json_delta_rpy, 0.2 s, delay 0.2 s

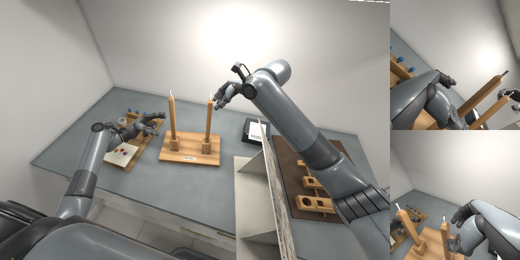R 610 86 286, -26 54 -80, 97 19 -18, 36, tips 17 20 123, 26 73 125, 6 73 125, -15 73 121. L 545 316 164, 22 -98 0, -97 -22 9, 96, tips 17 13 122, 29 -103 125, 6 -107 124, -13 -40 68. Base. Head 17 49. Camera 125 24 685, 63 20 -75, 30 -95 0

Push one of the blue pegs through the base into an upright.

{"left": {"position": {"x": 2.2, "y": 2.4, "z": 1.3}, "rotation": {"roll": 2.8, "pitch": 0.9, "yaw": -0.2}, "grip": 0.80, "thumb": {"thumb_x": 0.0, "thumb_y": -12.3, "thumb_z": 0.7}, "index": {"index_x": -1.0, "index_y": 10.4, "index_z": 1.0}, "middle": {"middle_x": 0.0, "middle_y": 9.4, "middle_z": 0.0}}}
